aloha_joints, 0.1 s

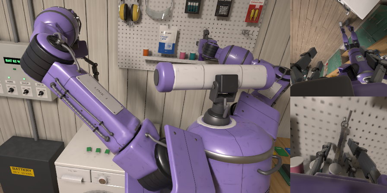R joints 131 114 -104 110 -156 67 77, 539 -628 675, 70 -71 0, -71 -70 0, 50. L joints 136 60 -107 68 -42 115 -146, 499 197 560, -34 0 -94, 0 -100 0, 128. Torso joints 537. Camera -205 458 845, 69 -59 -41, -63 -78 6
[2.372, 1.050, -1.873, 1.191, -0.741, 2.011, -2.543, 1.00, 2.293, 1.998, -1.823, 1.922, -2.723, 1.165, 1.345, 0.39, 0.537]

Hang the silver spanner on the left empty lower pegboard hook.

[2.373, 1.051, -1.873, 1.193, -0.741, 2.011, -2.543, 1.00, 2.296, 2.012, -1.813, 1.953, -2.720, 1.186, 1.341, 0.39, 0.537]
